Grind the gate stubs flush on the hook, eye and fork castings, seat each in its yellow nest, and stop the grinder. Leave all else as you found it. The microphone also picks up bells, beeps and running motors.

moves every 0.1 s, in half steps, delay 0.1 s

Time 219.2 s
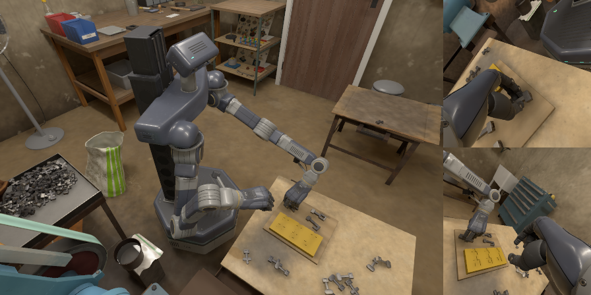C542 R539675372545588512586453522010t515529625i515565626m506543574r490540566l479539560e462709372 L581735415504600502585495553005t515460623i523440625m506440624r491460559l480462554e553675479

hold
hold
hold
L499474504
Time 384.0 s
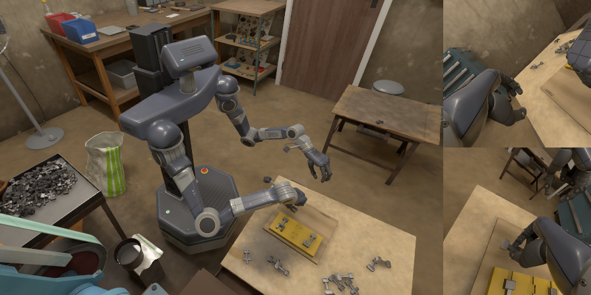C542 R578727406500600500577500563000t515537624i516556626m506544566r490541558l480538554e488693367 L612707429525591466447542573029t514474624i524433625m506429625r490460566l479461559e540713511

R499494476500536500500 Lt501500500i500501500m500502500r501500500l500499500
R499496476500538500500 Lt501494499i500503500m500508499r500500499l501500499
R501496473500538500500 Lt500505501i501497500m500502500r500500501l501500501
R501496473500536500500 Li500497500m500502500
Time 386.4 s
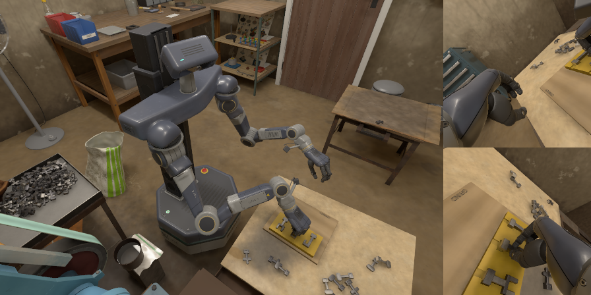C542 R579729378499600500576501435000t515537624i516556626m506544566r490541558l480538554e487699372 L612707429525591466447542573027t515474624i523433625m506432625r490459566l479461560e540713511

L498500500
hold
hold
hold
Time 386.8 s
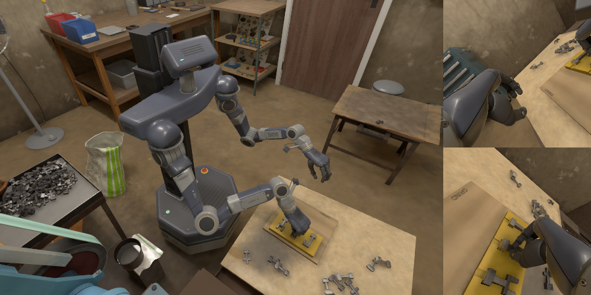C542 R579730378499600500576501435000t515537624i516556626m506544566r490541558l480538554e486699372 L612707429525591466447542573027t515474624i523433625m506432625r490459566l479461560e540713511

hold
R500498502498500500500
R502498502496502503500
R500500502
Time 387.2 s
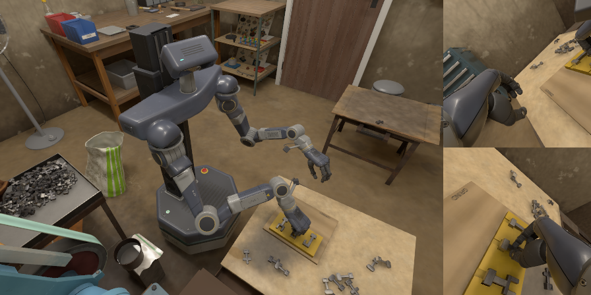C542 R579730378498600499576500435000t515537624i516556626m506544566r490541558l480538554e487699372 L612707429525591466447542573027t515474624i523433625m506432625r490459566l479461560e540713511

hold
R498500500
R500500500
R500502500
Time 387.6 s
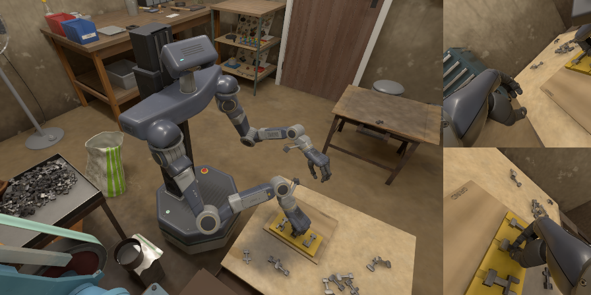C542 R579730378498600498576501435000t515537624i516556626m506544566r490541558l480538554e487698373 L612707429525591466447542573027t515474624i523433625m506432625r490459566l479461560e540713511

R498502500
R498502500
hold
hold
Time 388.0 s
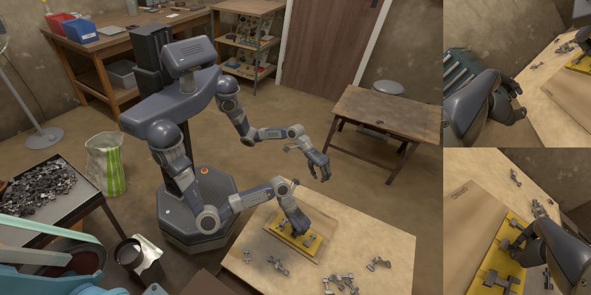C542 R580731378498600498576500435000t515537624i516556625m506544566r490541558l480538554e487699373 L612707429525591466447542573027t515474624i523433625m506432625r490459566l479461560e540713511

hold
hold
hold
R498498500
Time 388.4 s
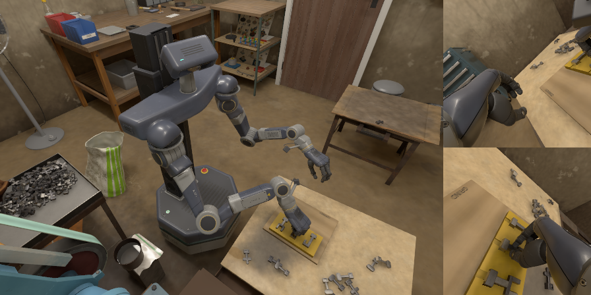C542 R580731378498600498576500435000t515537624i516556625m506544566r490541558l480538554e487699373 L612707429525591466447542573027t515474624i523433625m506432625r490459566l479461560e540713511

R498494500
R498494500500498500500
R498496500
hold
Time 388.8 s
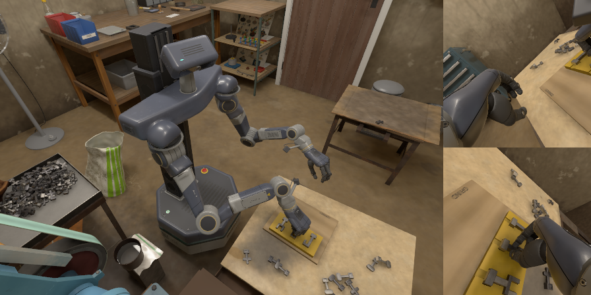C542 R579730378498600498576501435000t515537624i516556625m506544566r490541558l480538554e487699373 L612707429525591466447542573027t515474624i523433625m506432625r490459566l479461560e540713511

R498500500
hold
R498500500
R498500500
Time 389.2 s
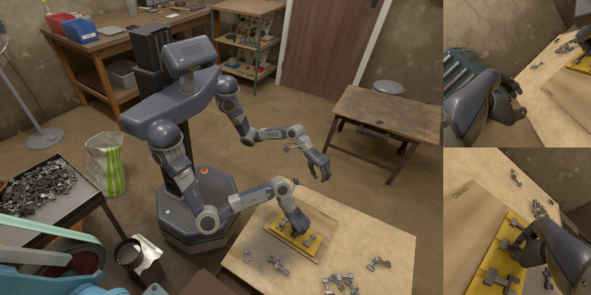C542 R579731378498600498576501435000t515537624i516556625m506544566r490541558l480538554e487699373 L612707429525591466447542573027t515474624i523433625m506432625r490459566l479461560e540713511

R500502500
R500500500
hold
hold
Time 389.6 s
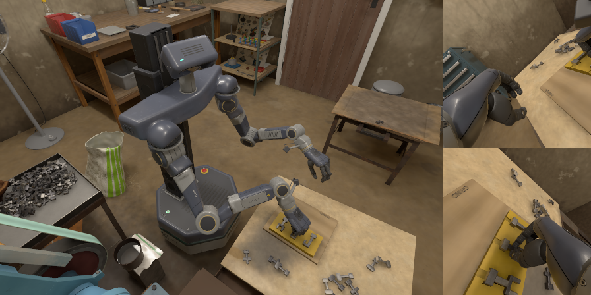C542 R579731378498600498576501435000t515537624i516556625m506544566r490541558l480538554e487699373 L612707429525591466447542573027t515474624i523433625m506432625r490459566l479461560e540713511

hold
Rt501511497i502489496l499500500
Rt500503499i500497499l500500501
Rt500499500i500501500l501500500
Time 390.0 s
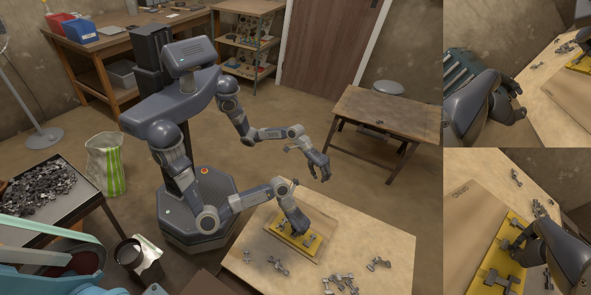C542 R579731378498600498576501435000t515536625i516556626m506544566r490541558l479538554e487699373 L612707429525591466447542573027t515474624i523433625m506432625r490459566l479461560e540713511

Rt500498500i500502500l501500500
Rt500497500i499503500
Rt500495500i499506500m500500501r500500501l500500501
R498500500t500495500i499507500m500499503r500500502l500500502
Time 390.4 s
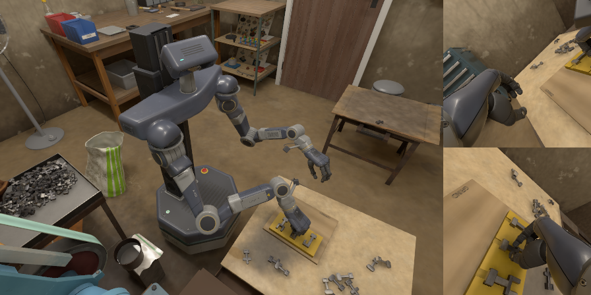C542 R579731378498600498576501435003t515533625i516559626m506544566r490541558l479538554e487699373 L612707429525591466447542573027t515474624i523433625m506432625r490459566l479461560e540713511

Rm500499505
Rm500500505r500500502l500500502
Rm500499503r500500502
Rm500500502r500500502l501500502
